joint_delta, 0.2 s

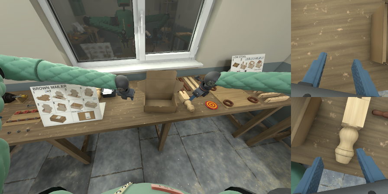R joints 112 69 -127 123 76 -57 20, 679 -369 159, 29 10 -95, 58 -81 10, 58. L joints 100 45 -113 127 61 -68 78, 667 124 161, 39 -4 -92, -20 -98 -4, 44. Torso joints 722. Base. Head 0 43. Camera 143 -3 666, 73 0 -69, 0 -100 0

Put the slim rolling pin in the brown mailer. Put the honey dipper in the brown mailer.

R467505539420579478247500 L517571479534513514420500 T501 B500500500
